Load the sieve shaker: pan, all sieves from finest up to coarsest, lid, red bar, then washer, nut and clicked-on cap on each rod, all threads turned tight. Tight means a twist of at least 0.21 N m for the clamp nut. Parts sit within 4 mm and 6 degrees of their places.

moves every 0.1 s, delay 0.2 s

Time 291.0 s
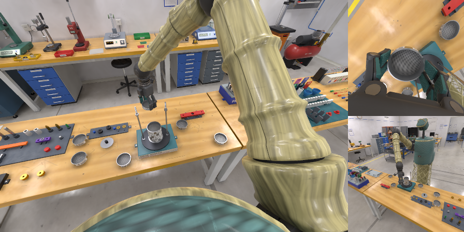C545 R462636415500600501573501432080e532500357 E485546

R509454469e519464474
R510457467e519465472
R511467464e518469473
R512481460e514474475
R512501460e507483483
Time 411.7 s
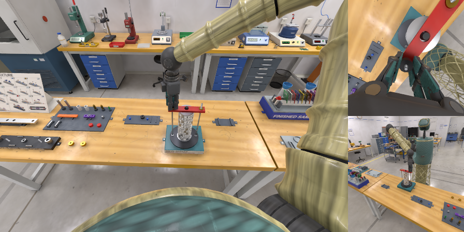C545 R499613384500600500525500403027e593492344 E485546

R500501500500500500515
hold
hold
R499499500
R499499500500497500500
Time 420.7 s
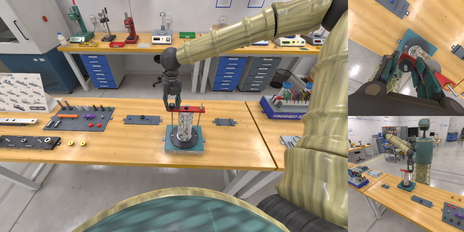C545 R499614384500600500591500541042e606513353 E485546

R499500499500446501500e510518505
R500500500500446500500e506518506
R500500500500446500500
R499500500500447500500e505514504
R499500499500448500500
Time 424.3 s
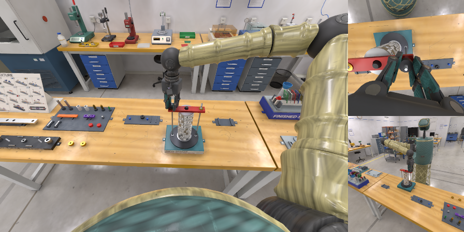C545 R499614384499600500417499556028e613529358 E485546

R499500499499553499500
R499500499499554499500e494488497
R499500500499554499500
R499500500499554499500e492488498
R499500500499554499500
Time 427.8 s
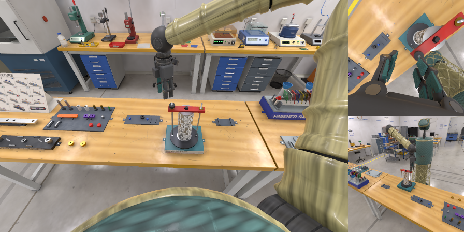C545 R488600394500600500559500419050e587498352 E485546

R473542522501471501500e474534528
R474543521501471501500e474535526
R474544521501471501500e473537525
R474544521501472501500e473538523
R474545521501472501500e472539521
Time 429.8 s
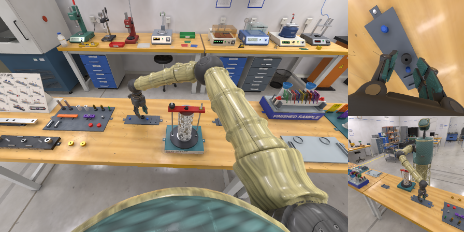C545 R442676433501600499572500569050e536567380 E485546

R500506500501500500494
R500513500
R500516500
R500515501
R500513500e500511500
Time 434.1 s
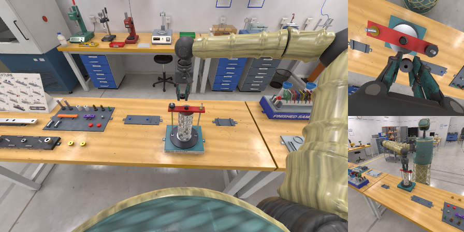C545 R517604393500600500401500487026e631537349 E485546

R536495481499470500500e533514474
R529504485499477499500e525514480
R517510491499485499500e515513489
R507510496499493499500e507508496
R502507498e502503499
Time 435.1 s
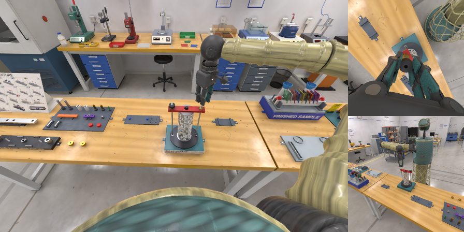C545 R537603382500600500424500435026e647544336 E485546

R500505500
R500506500
R500505500
R499505500
R499505500
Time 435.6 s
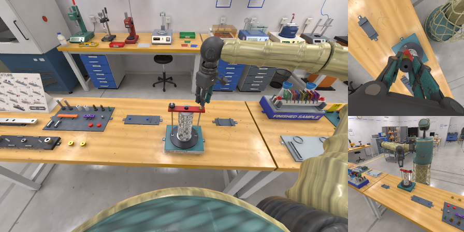C545 R537605383500600499424500435026e647545336 E485546

hold
hold
hold
R500507499
R500513499
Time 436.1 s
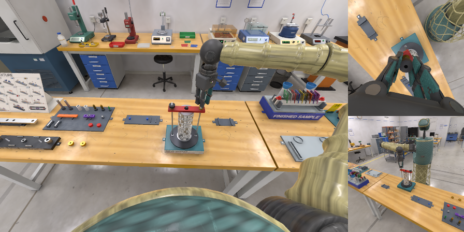C545 R537607383500600500424500435026e647545337 E485546

R499514500
R499511500501503500500
R499506500501521500500
R500502500500540500500e501499499
R500501500500549500500
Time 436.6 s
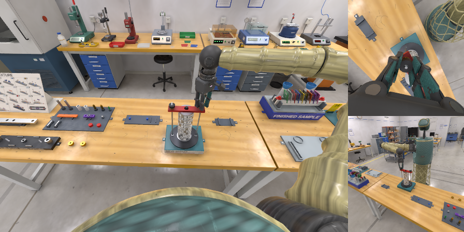C545 R537612383500600500421500439026e647546337 E485546

R500501500500551500500e499499500
R500501500500551500500
R500501500500551500500
R500501500500551500500e499499500
R500501500500551500500
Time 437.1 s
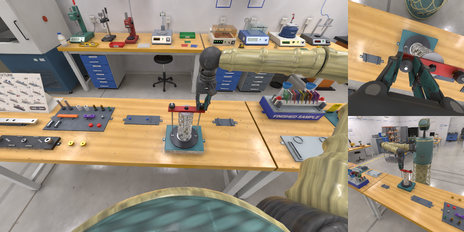C545 R537613383500600500403500525026e647545337 E485546

R500501500500551500500
R500501500500551499500e499496500
R500501500500551499500
R500501500500552500500
R500501500500552499500e499496500
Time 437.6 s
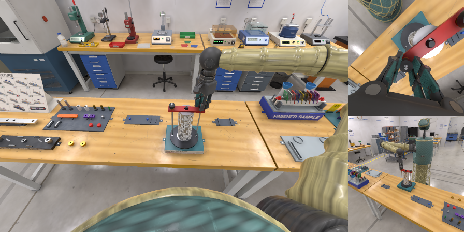C545 R537613383500600500464500593026e647543336 E485546

R500501500499551499500
R500501500499551500500
R500501500499551500500e499497500
R500501500499551500500
R500501500499551500500e499497500
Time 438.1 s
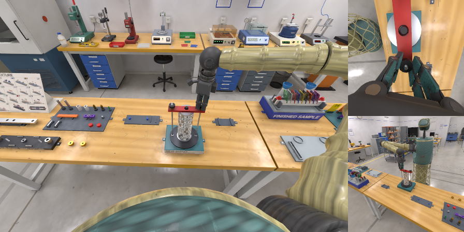C545 R536613383500600501555500583026e646541336 E485546

R500501499499551500500
R500501499499551500500e499496499
R500501499499551500500
R500501499499551500500e498496500
R500501499499551500500
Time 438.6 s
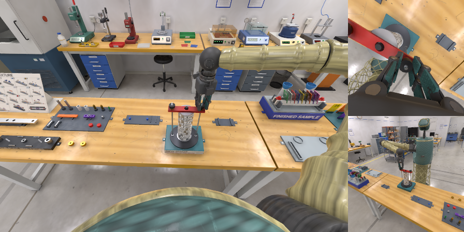C545 R537613383500600501600500504026e646538335 E485546

R500501499499552500500e499496499
R500501499499551500500
R500501499499551500500e499496499
R500501499499551500500
R500501500499551500500e498495500
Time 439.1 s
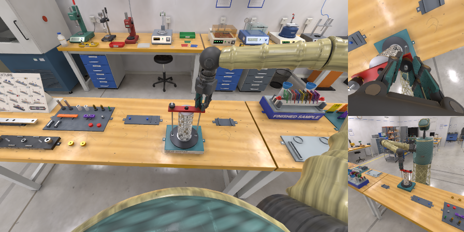C545 R537613383500600501561500421026e645535335 E485546

R500501500499541500500
R500501500500521500500
R500501500500506500500
hold
hold
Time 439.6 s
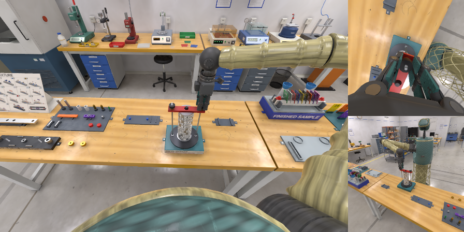C545 R537613383500600501500501400026e645533335 E485546

R500501500499500500516
hold
hold
hold
R499499499501490500500
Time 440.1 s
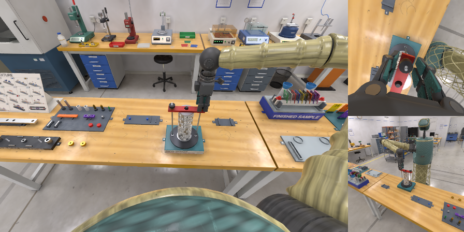C545 R537613383500600500499500400042e644533335 E485546

R499499499501470500500e501506501
R499499500500454500500
R499500500499449500500e502507502
R499500500500449500500
R499500499500449500500e502507501
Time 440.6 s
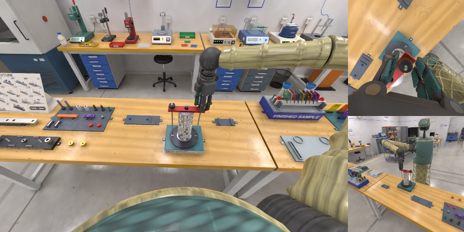C545 R537613383500600500554500416042e645535335 E485546

R499500499500448500500
R500500500500448501500
R500499500500448501500e503507500
R500499500500448500500
R500500500500449500500e500506502
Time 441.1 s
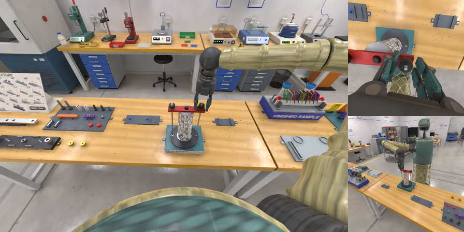C545 R537613383500600500600500496042e646538335 E485546

R499500500500449500500
R499500499500449500500e501505501
R499500499500448500500
R499500499500448500500e502506501
R499500500500448501500
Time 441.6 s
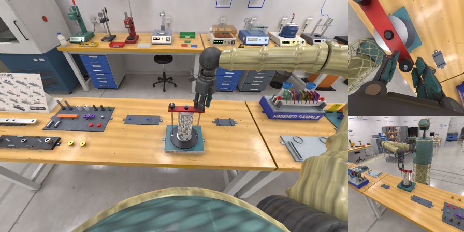C545 R537613383500600500561500579042e646541336 E485546

R500500500500448501500
R500500500500449500500e501505501
R499499499501449500500
R499500500500448500500e501506501
R499499500500448500500
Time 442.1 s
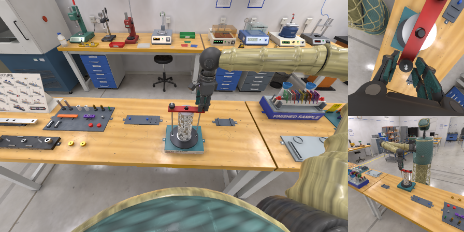C545 R537613383500600500470500596042e647543336 E485546

R500500500500449500500
R500499499500448501500e502506500
R499500499500449501500
R500500500500449500500
R500500500500448500500e500504501
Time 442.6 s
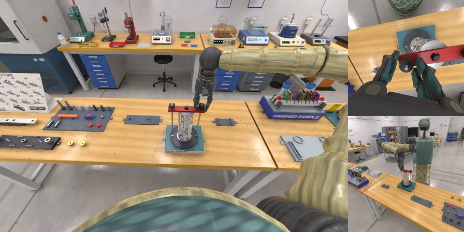C545 R537613383500600500405500531042e647546337 E485546

R499500500500448500500
R499500499500454501500
R499499499500472501500
R500499500500490500500
hold
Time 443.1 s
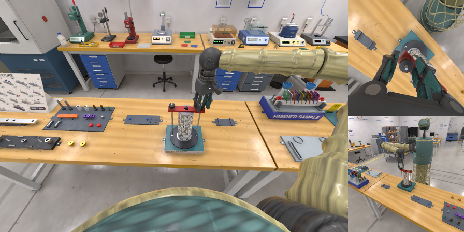C545 R537613383500600500412500452042e647547337 E485546

R499500500500500500473
hold
hold
hold
R500500500500505500500
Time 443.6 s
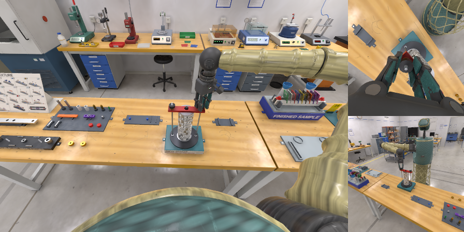C545 R537613383500600500413500450028e647547337 E485546

R500500500500523500500e500502500
R500500500500541499500
R500500500500549499500e500498500
R500500500500551499500
R500500500500551499500
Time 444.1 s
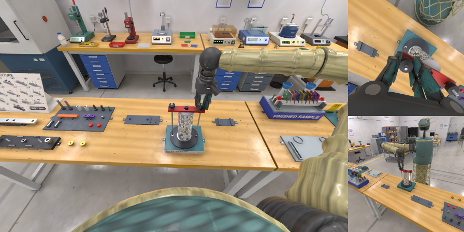C545 R537613383500600500400500499028e647546337 E485546

R500500500500552499500e499497500
R500500500500551499500
R500500500500551499500
R500500500500551499500e498495500
R500500500499551499500
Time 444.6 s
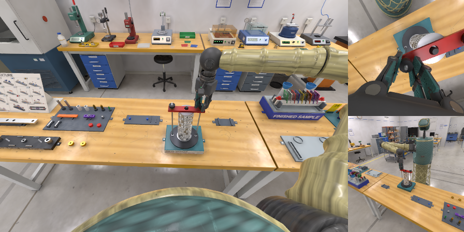C545 R537613383499600500441499580028e647544336 E485546

R500500500499551499500e498496501
R500500500499550499500
R500500500499551499500e498496501
R500500500499551499500
R500500500499551499500
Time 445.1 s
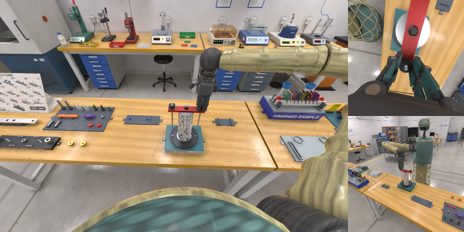C545 R537613383499600501530499595028e647542336 E485546

R500500500499551500500e498495500
R500500500499551500500
R500500500499550500500e499497500
R500500500499550500500
R500500500499551500500e499496500
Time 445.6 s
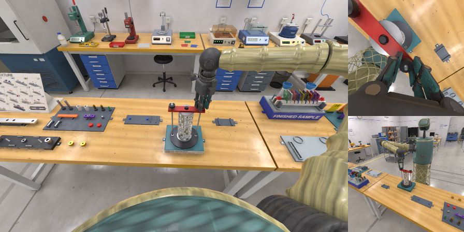C545 R537613383500600501595499532028e646539336 E485546

R500500500499551500500
R500500500499551500500e500496499
R500500500499551501500
R500500500499552501500e500496498
R500500500500553500500
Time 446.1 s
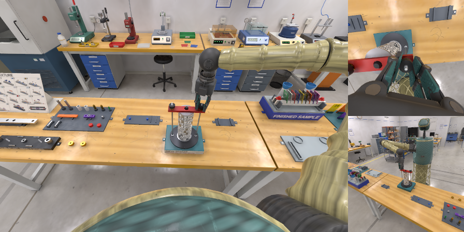C545 R537613383500600500582500442028e645537336 E485546

R500500500500553500500e499495499
R500500500500550500500
R500500500500531500500
R500500500500512500500
hold
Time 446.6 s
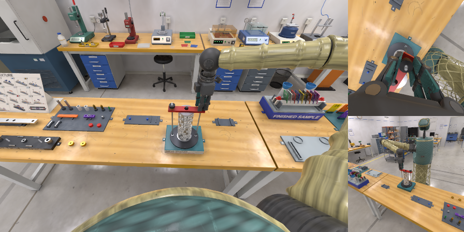C545 R537614383500600500510500400028e644534335 E485546

hold
R500500500500499500514
hold
hold
hold
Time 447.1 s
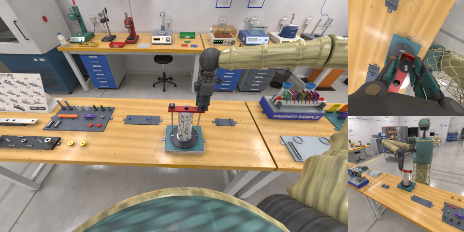C545 R537614383500600500508500400043e644533335 E485546

R499499499500496500500
R499499499500479500500e501505501
R499500499500460500500
R500501500500450500500e502507501
R500499500500448500500
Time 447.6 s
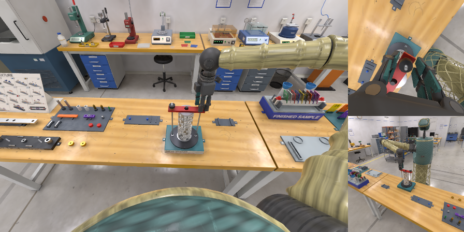C545 R537614383500600500537500407042e645535335 E485546

R499499500500448500500e502507501
R499500500500448500500
R499500500500449500500e503507501
R500499500500449501500
R500500499500448501500
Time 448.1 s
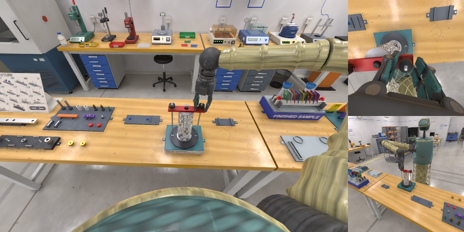C545 R537613383500600500597500477042e645538336 E485546

R499500499500448500500e501505501
R499500499500448500500
R499500500500449500500e502506501
R500499500500449500500
R500500500500449500500
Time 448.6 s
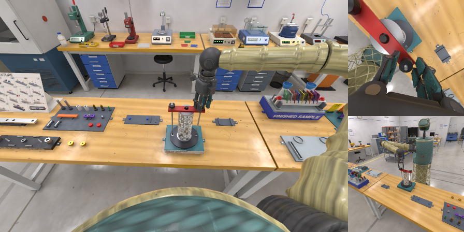C545 R537613383500600500574500567042e646541336 E485546

R499500500500448501500e501506501
R499500499500448501500
R500500499501449500500e500506501
R500499500501449500500
R499499500500449500500
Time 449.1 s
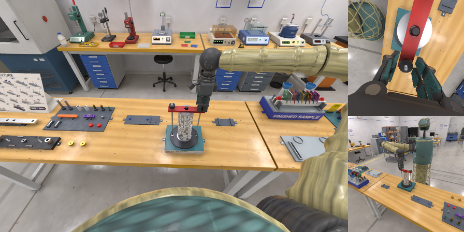C545 R537614383500600500488500599042e647543336 E485546

R499499500500448500500e501505501
R499500499500448500500
R500501499500449500500
R499499500500448501500e502506500
R499499500500448501500
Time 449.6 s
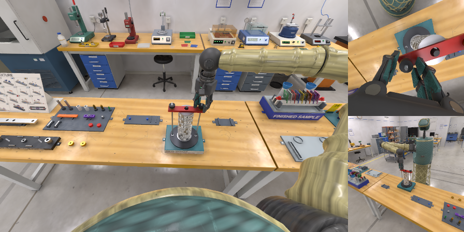C545 R537614383500600500412500547042e647545337 E485546

R500500500500449500500
R500500500500449500500e500504501
R499500499500449500500
R499500499500464500500
R499499500500484500500
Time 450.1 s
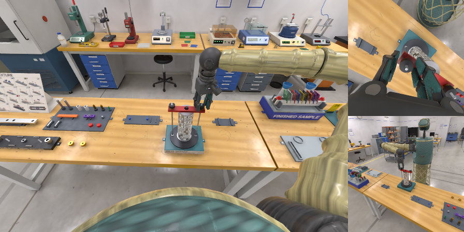C545 R537613383500600500411500455042e647547337 E485546

hold
R500500499500500500473
R500500499
hold
hold
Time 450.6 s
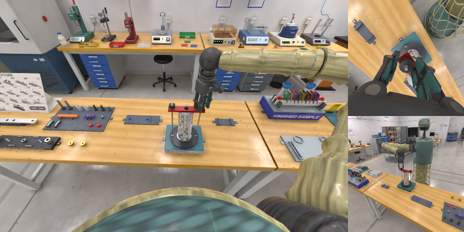C545 R537613383500600500418500443028e647547337 E485546

R500500500500501500500
R500500500500515500500
R500500500500536500500e500500500
R500500500500548500500
R500500500500551499500
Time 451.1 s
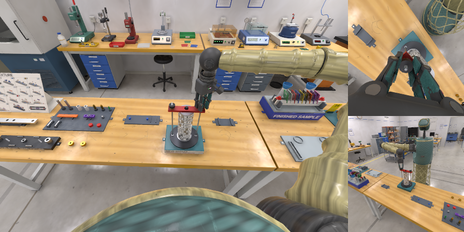C545 R537614383500600500406500465027e648547337 E485546

R500500500500552499500e499497500
R500500500500552499500
R500500500500552499500
R500500500500551499500e499497500
R500500500500551499500
